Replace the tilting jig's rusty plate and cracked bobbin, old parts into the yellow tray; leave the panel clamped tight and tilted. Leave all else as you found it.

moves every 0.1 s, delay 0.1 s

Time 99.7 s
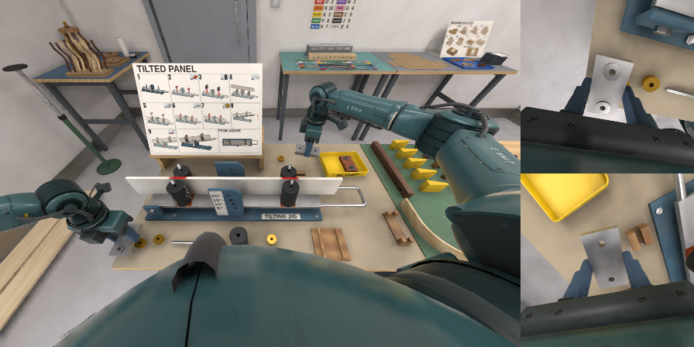C548 R545605379500600501490500400048e592544320 L403625301500600500600500499048e368535243 E485549

R480469467499450500500
R478473465499450500500e507486497
R477477463500450499500
R476481461500449499500
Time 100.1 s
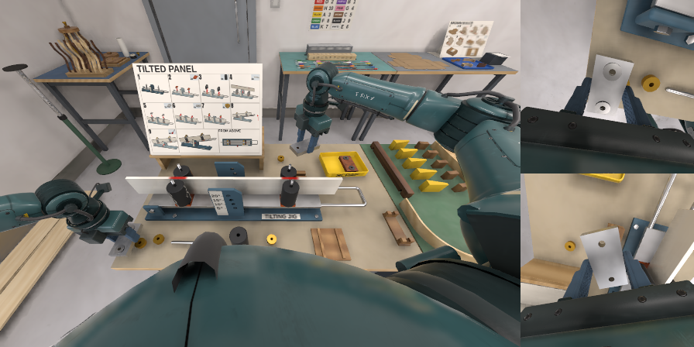C548 R536592364500600501561500421048e596538319 L403625301500600500600500499048e368535243 E485549

R476486461499451500500
R477489462499453500500
R481492469500462500500
R485495477500472500500
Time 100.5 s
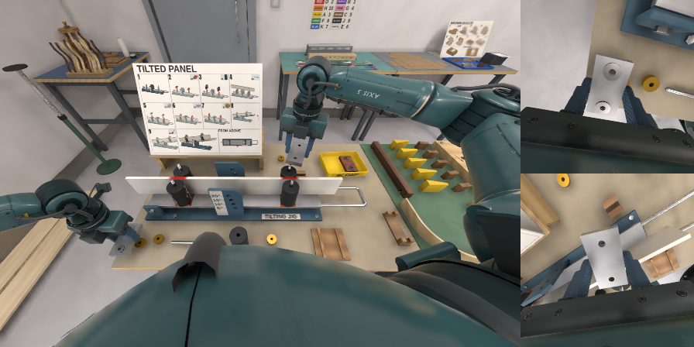C548 R526586348500600501598500481048e595537319 L403625301500600500600500499048e368535244 E485549

R492498488499486500500
R497500496499496500500
hold
hold
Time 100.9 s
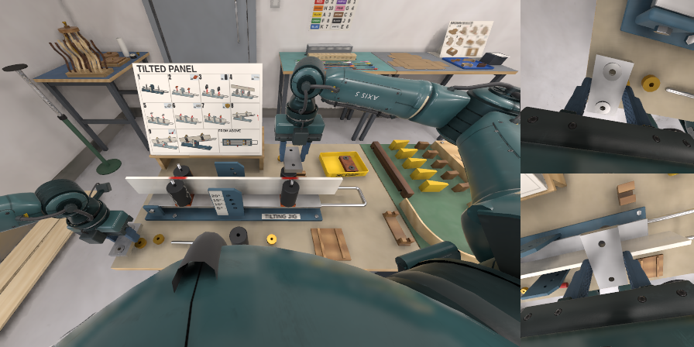C548 R523585344500600500600500499048e594537320 L403625301500600500600500499048e368535243 E485549

R500503492
R500507484
R500510484
R500510488
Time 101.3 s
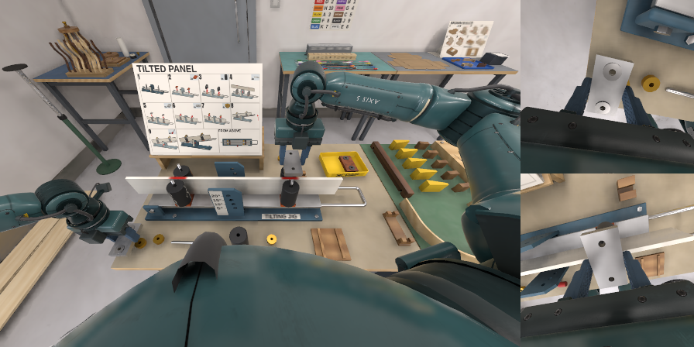C548 R523587339500600500600500499048e595538319 L403625301500600500600500499048e368535244 E485549

R500509494499500500500
R500508498
R500505500
hold
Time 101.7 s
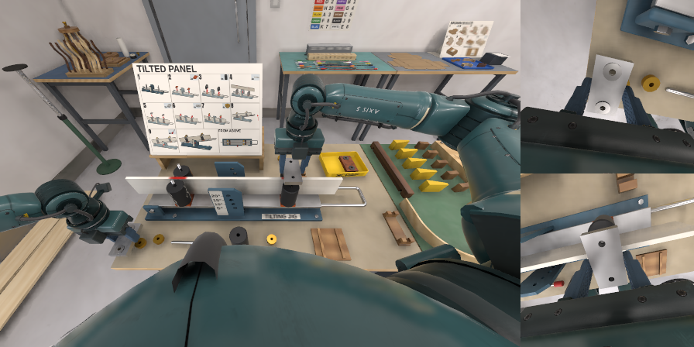C548 R523591337500600499600500499048e595540319 L403625301500600500600500499048e368535243 E485549

hold
R500507500
R500514500
R500514500
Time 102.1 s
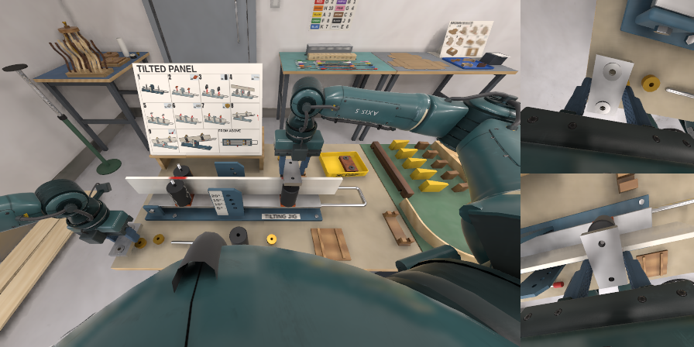C548 R523594337500600499600500499048e595541319 L403625301500600500600500499048e368535244 E485549

R500510500
hold
R500501500
hold
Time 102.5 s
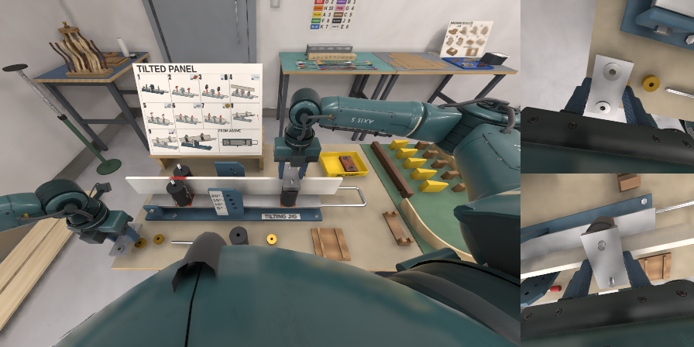C548 R523597337500600499600500499048e595542318 L403625301500600500600500499048e368535244 E485549

hold
R500500500
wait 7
R500500500500500500510
hold
hold
hold
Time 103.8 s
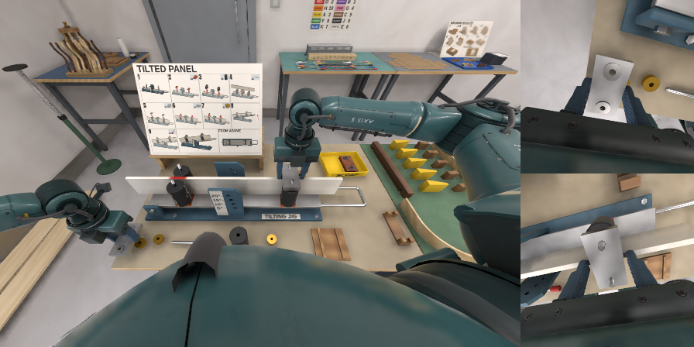C548 R523597337500600499600500499058e595542319 L403625301500600500600500499048e368535244 E485549

R500497500
R500488500
R502479501
R509479504
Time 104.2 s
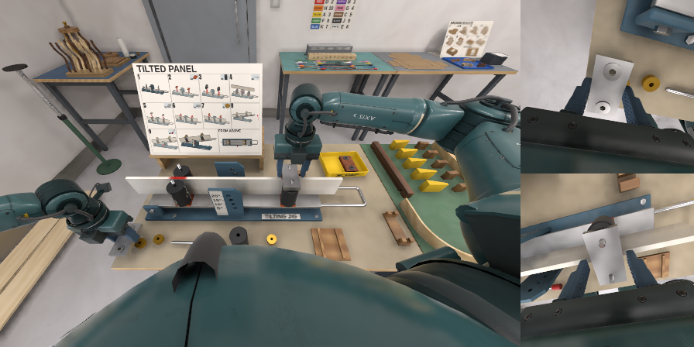C548 R523592337500600499600500499058e596540319 L403625301500600500600500499048e368535244 E485549

R519486510500501500495
R530496517500503500500
R538505521500503500496
R543513523500503500500
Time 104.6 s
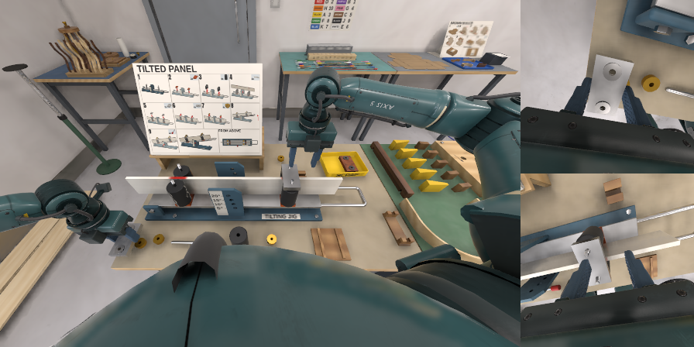C548 R535589344500600499600500496049e603539313 L403625301500600500600500499048e368535243 E485549

R545519524501503500497
R543524524501503500500
R542526523500504500497
R542526523500504499500
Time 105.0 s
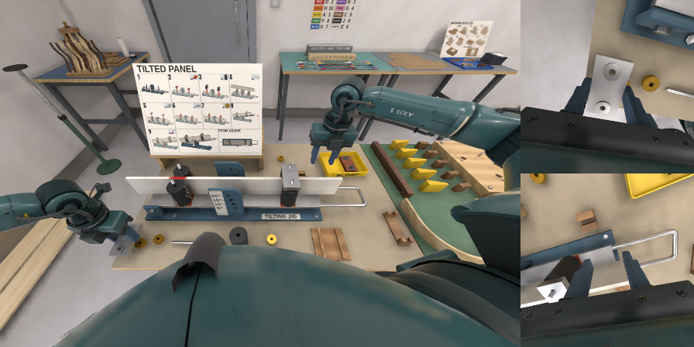C548 R554599354500600499600500491043e611541305 L403625301500600500600500499048e368535243 E485549

R541526522501503499497
R541526523501503500500
R542526523500503500497
R542526523500504500500
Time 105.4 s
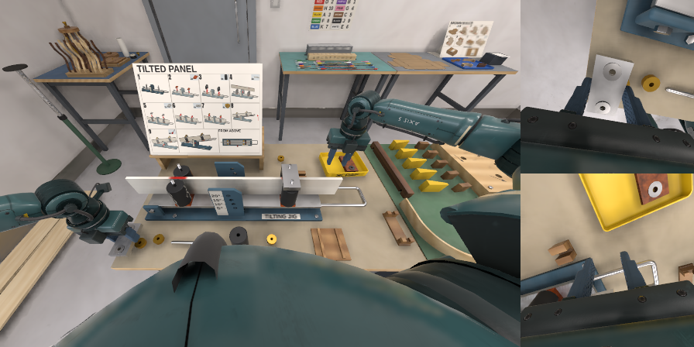C548 R572611364500600499599500486037e613543303 L403625301500600500600500499048e368535244 E485549

R541526523501504500497e497504503
R540526523501503499500e494504506
R539524522501503499500
R530519517
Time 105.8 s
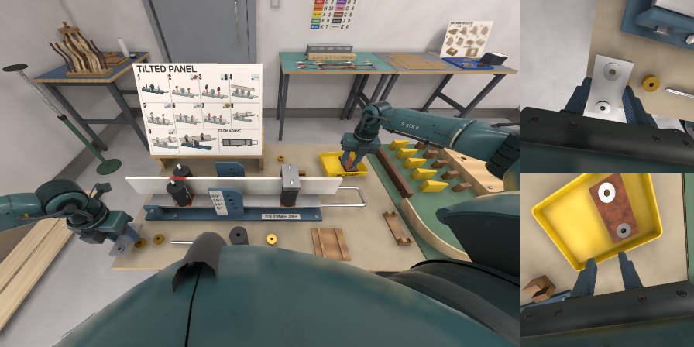C548 R590622374500600500598500481034e611546305 L403625301500600500600500499048e368535243 E485549

R521513512501502500500
R509506506
R502502502
R499500500
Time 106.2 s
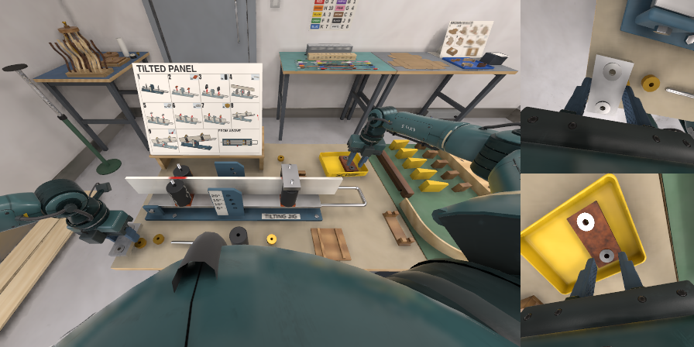C548 R596626377500600500598500480034e609548306 L403625301500600500600500499048e368535243 E485549

hold
R500501500
R500506500
R500511500
R500512500
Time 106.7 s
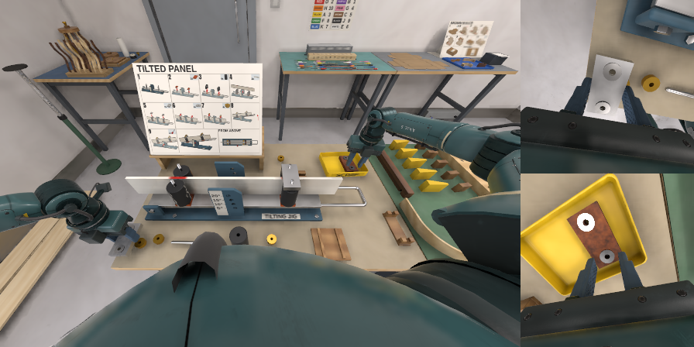C548 R596628377500600500598500480034e608549307 L403625301500600500600500499048e368535243 E485549

R500509500
R500505500
hold
hold
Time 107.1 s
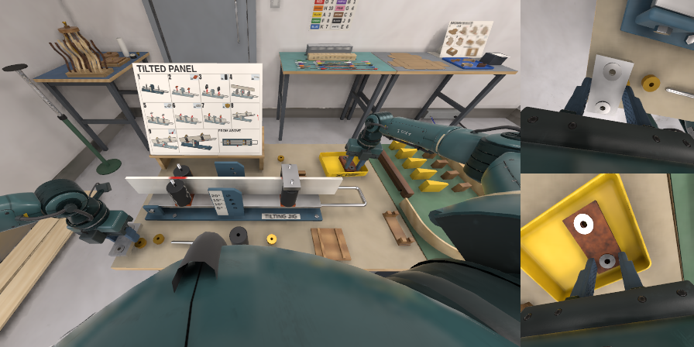C548 R596630377500600500598500479034e608550307 L403625301500600500600500499048e368535244 E485549

R500502500500500500479
hold
hold
hold
hold
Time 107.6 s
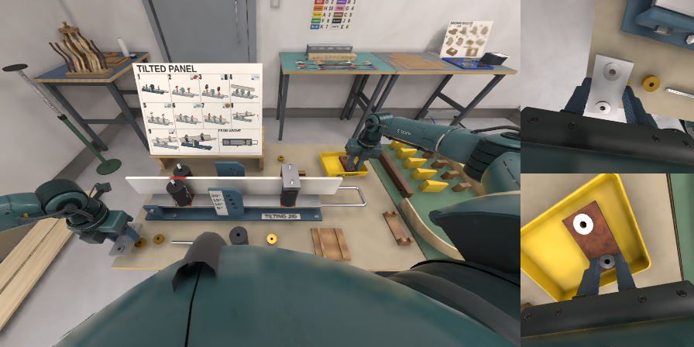C548 R596630377501600501598500479022e608550307 L403625301500600500600500499048e368535244 E485549

hold
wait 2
R500489500
R500474500500499500500
R500459500500499500500
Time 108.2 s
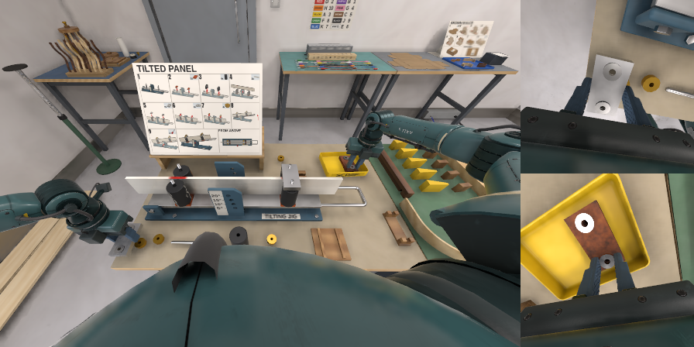C548 R596625377500600501598500480022e609547306 L403625301500600500600500499048e368535243 E485549

R497452498499498500500
R488453495499498500500
R477458491500497500500
R465471486500497500500
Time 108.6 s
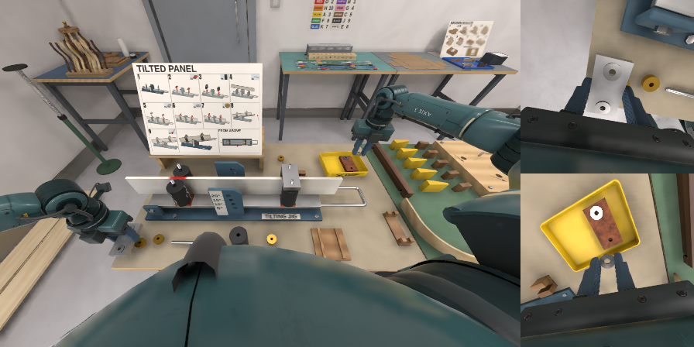C548 R590605375501600501599500483022e613541303 L403625301500600500600500499048e368535243 E485549

R457481482500497500500
R453486481499497501500
R452487481499497501500
R453487482500497500500
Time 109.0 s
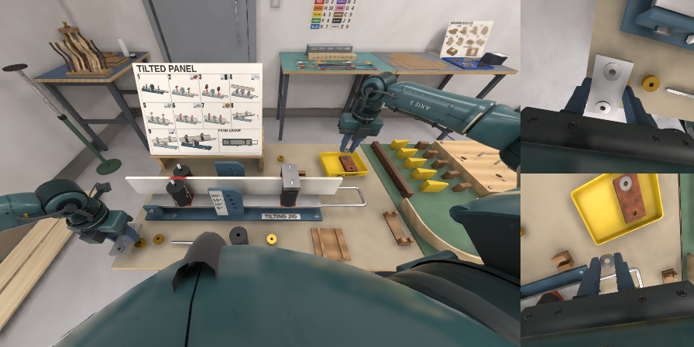C548 R571598367500600500599500488022e612540304 L403625301500600500600500499048e368535243 E485549

R453487482500496500500e491496510
R452487481500496501500e488495513
R452488480499497501500
R452488480499497500500
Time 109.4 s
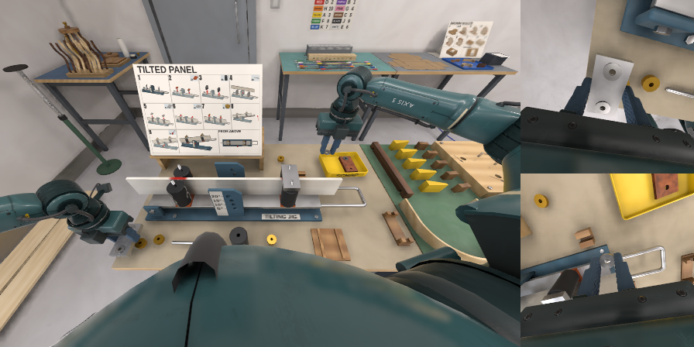C548 R550593359500600501600500493022e607539310 L403625301500600500600500499048e368535244 E485549

R452487482500497500500
R454490482500497501500
R455493482500497501500
R463495485500497500500
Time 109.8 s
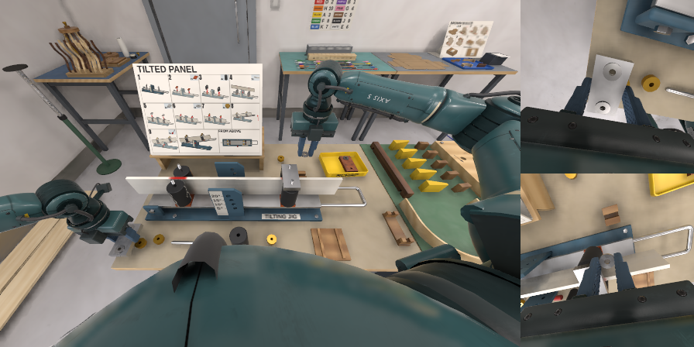C548 R530588351500600501600500497022e597539318 L403625301500600500600500499048e368535244 E485549

R474497490
R487499494
hold
R500500500
